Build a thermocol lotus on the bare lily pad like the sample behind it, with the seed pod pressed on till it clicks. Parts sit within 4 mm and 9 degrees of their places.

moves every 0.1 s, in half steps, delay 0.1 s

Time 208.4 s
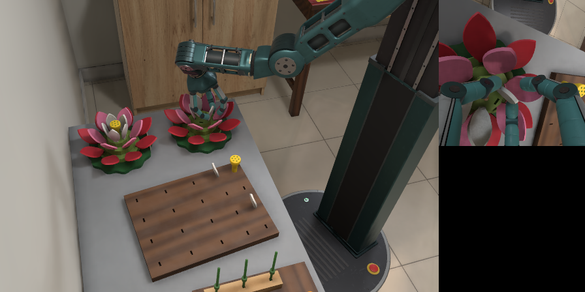C547 R502733506532593484506481402031t500475652i518510651m478513652e548663484

Rt500500499i501500501m499500500
R500498500t500499500i502501501m498501500
R502494499t500498500i503502501m498501500
R504484499t500497500i503502500m498501500
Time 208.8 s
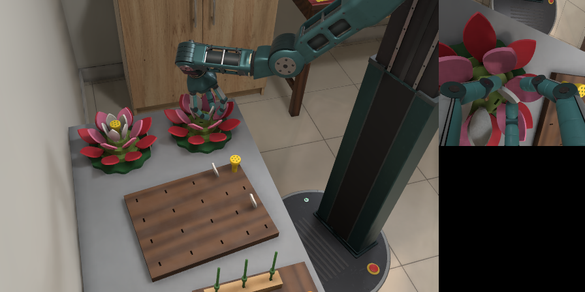C547 R502733506532593484506481402033t500475652i519511651m477513653e548663484

R506474498t500497500i503502500m497502500
R509460495t500497500i504503500m498501500
R509448488500498500500i504502501
R503454467501486502500i504502501
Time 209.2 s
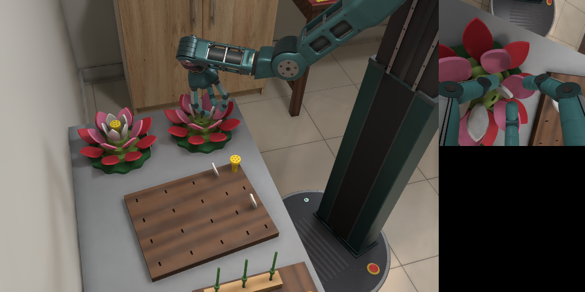C547 R504726506532593485507482402040t500471652i523513652m474515653e551666483

R498468441499474503500
R490478412499460504500t500499500m499500500
R485488391500450506500
R484498383500446506500
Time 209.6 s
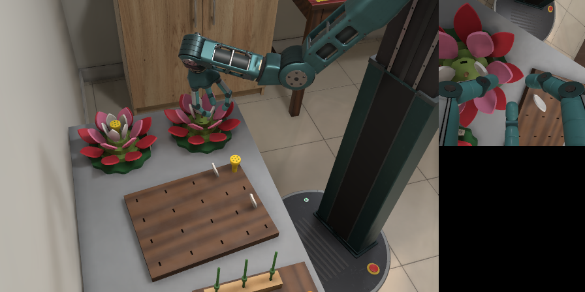C547 R502719491532595493530483406043t500470652i526515652m474515653e556669474

R485506384500446506500
R488514394500450506500
R491522408498456507500
R497532425498464505500
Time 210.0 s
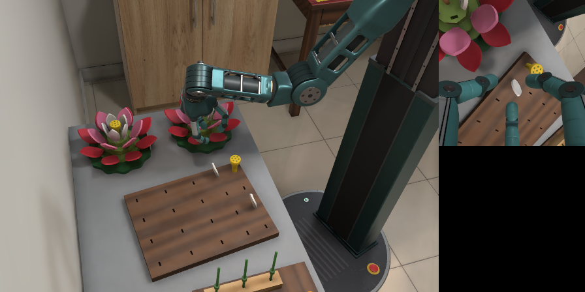C547 R499721467528596506565486425044t500470652i526515652m474515653e559671463

R501538442499472504500
R503540467499482504500
R505540485499492503500
R506530498
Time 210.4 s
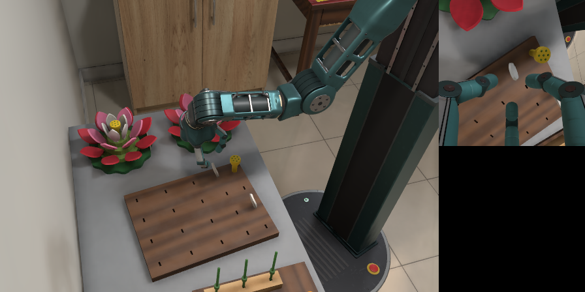C547 R500729456524597510578487439044t500470652i526515652m474515653e563672460

R505520502
hold
R502502499500500500500
hold
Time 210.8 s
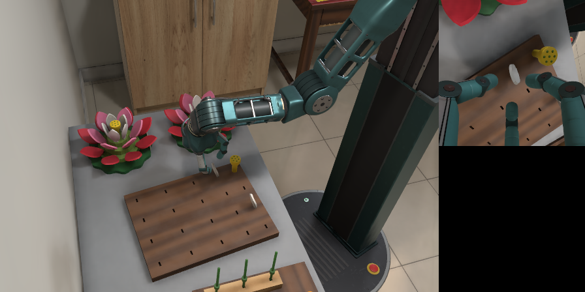C547 R500733456523597510578487439044t500470652i526515652m474515653e563673461

R500500500
R501502502t500502501i498499500m503498500
R503510503t500507501i496498500m505497500
R506520504500502500500t500504500
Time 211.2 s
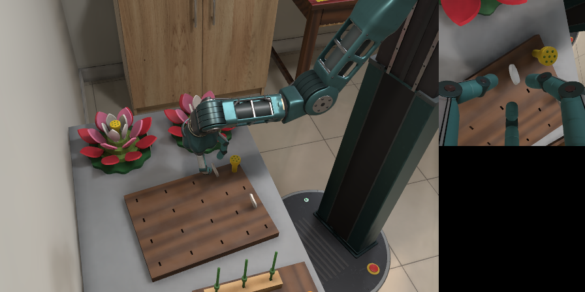C547 R501734457523597510578487439040t500472653i525514652m476514653e564673461

R508528504t500506500i496497500m505497500
R508534504t500504500i496497500m504498500
R507530502t500503499i497498499m503498499
R505520502t500506498i493496497m507496497
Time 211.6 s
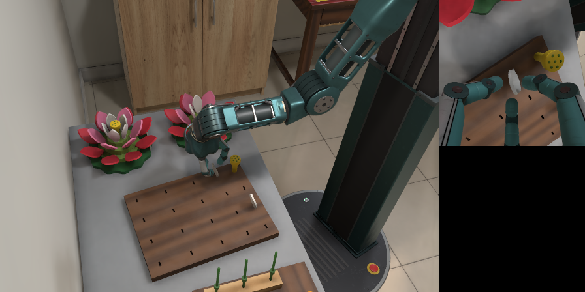C547 R502740457524597510578487438028t500478653i520511652m481511652e565673461

Rt500501500i499499500m501500500
hold
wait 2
Rt500502500i498499500m502499500
Rt500505500i493496500m504498500
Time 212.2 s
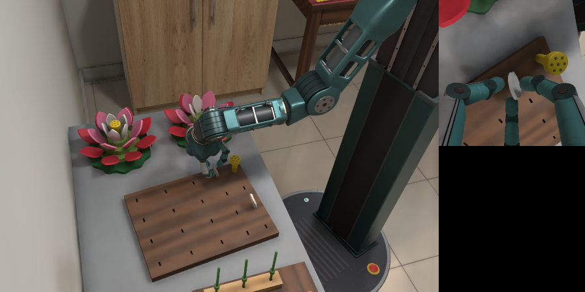C547 R503741458523597510578487438025t500479652i518511652m482510652e565673461

Ri494497500
Rt500505500m504498500
Rt500505500i496498500m504498500
Rm504498500
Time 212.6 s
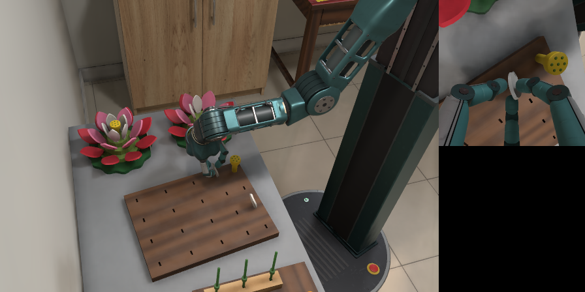C547 R503741458523597510578487438014t500485652i513507652m486508652e565673461

Rt500502499i497498499m503499499
Rt500505497i493496496m507496496
Rt500505497i493496496m507496496
R500498500t500505498m506497497
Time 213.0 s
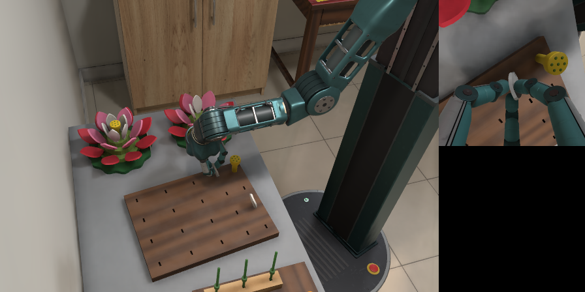C547 R503741458523597510578487438006t500489651i510506652m490506651e565673461

R500494500
R502486499t500503499m504498499
R502478499i493496497
R500468500
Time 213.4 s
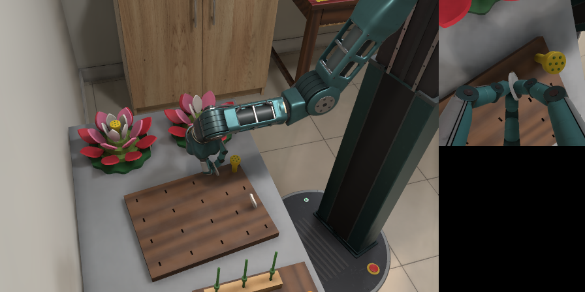C547 R503739457523597510578487438005t500490651i510506652m491505651e565674461

R501464502498502501500
R499462504493510505500
R499462509489520510500
R498468513483530517500
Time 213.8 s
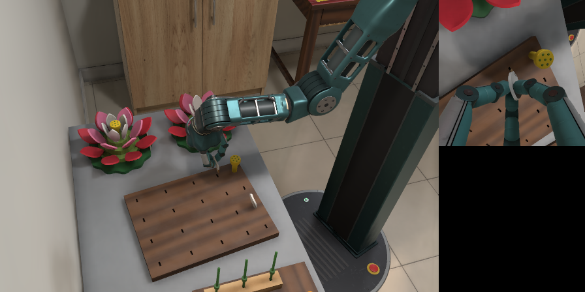C547 R503731458521598505575487435005t500490651i510505652m491505652e567675463

R500474517477540519500
R499476522474548522500
R499478522474550522500
R501482521474550522500
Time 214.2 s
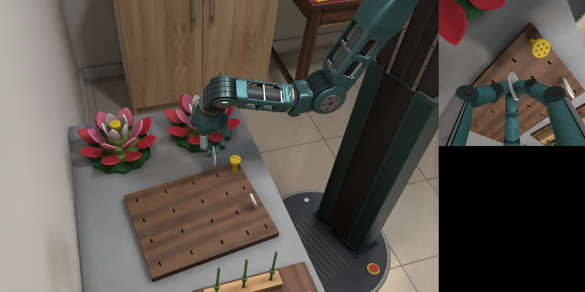C547 R502725461503599484553484417005t500490651i509505652m491505652e574678468

R498484520472552523500
R498486520472552523500
R500488519473552520500
R500490519473554520500
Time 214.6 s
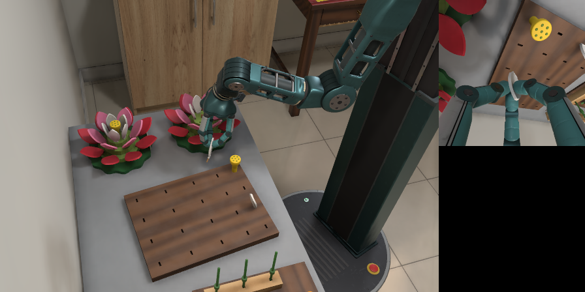C547 R501722465477591467521472406005t500490651i509505652m491505652e583680472

R500490517473554520500
R500490517472552518500
R500492517472552518500
R499494515472554518500
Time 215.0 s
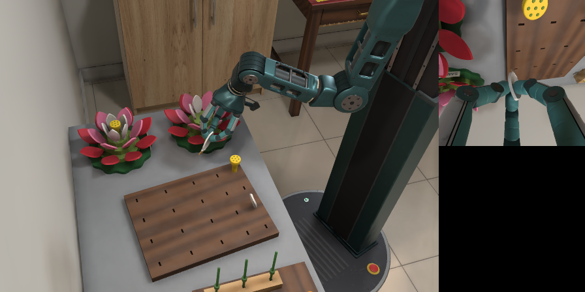C547 R500719469450579464489453412005t500490651i509505652m491505652e592682473

R497494516472554516500
R497494516472554516500
R497492516472556516500i494495496
R499494515471556514500
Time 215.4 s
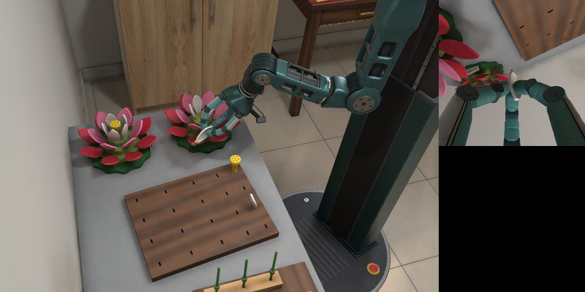C547 R499717473427564475464433435004t500490651i509505652m491505652e600682473

R499494515471554514500i494495496m504499498
R496494514471554514500i494495496
R496496514470556513500i494495496m504499498
R496496514470556513500i494495496
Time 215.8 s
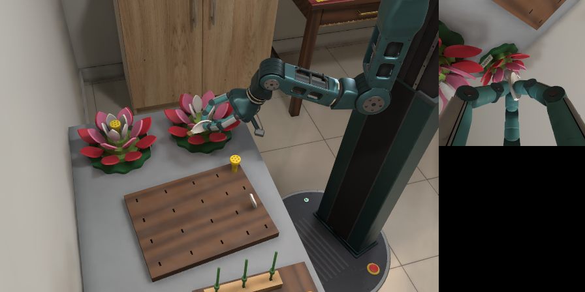C547 R498716477415552496452418469004t500490651i509505652m491505651e604682473

R496496514470556513500i494495497
R496496514470554511500i494495497m503499498
R495496517470554511500i494495496m503499498
R495496515469554509500i494495496m503499498
